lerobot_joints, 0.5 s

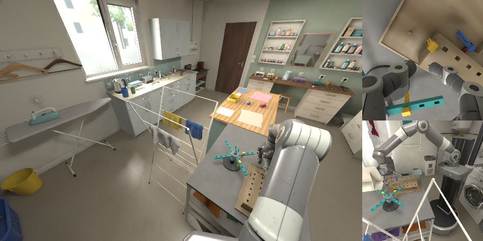R joints 28 46 -1 79 -22 69 129, 605 -311 1006, -9 -1 -100, -99 -9 9, 19, tips 0 -22 176, 30 125 157, 0 20 178, -30 124 157. Torso joints 853. Base. Camera 27 169 1739, 80 12 -58, 14 -99 0
{"j1.pos": 28.0, "j2.pos": 46.2, "j3.pos": -0.6, "j4.pos": 79.3, "j5.pos": -22.1, "j6.pos": 69.3, "j7.pos": 129.3, "grip.pos": 13, "thumb_x.pos": 0.0, "thumb_y.pos": -22.2, "thumb_z.pos": 176.1, "index_x.pos": 30.3, "index_y.pos": 124.6, "index_z.pos": 156.9, "middle_x.pos": 0.0, "middle_y.pos": 20.3, "middle_z.pos": 178.0, "ring_x.pos": -30.3, "ring_y.pos": 124.4, "ring_z.pos": 156.9, "t1.pos": 853.1, "forward.pos": 0.0, "left.pos": 0.0, "turn_left.pos": 0.0}

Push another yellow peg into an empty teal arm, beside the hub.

{"j1.pos": 27.9, "j2.pos": 46.3, "j3.pos": -6.4, "j4.pos": 80.9, "j5.pos": -13.8, "j6.pos": 68.6, "j7.pos": 155.5, "grip.pos": 13, "thumb_x.pos": 0.0, "thumb_y.pos": -22.4, "thumb_z.pos": 176.2, "index_x.pos": 30.3, "index_y.pos": 124.5, "index_z.pos": 156.9, "middle_x.pos": 0.0, "middle_y.pos": 20.6, "middle_z.pos": 178.1, "ring_x.pos": -30.3, "ring_y.pos": 124.0, "ring_z.pos": 157.6, "t1.pos": 852.4, "forward.pos": 0.0, "left.pos": 0.0, "turn_left.pos": 0.0}
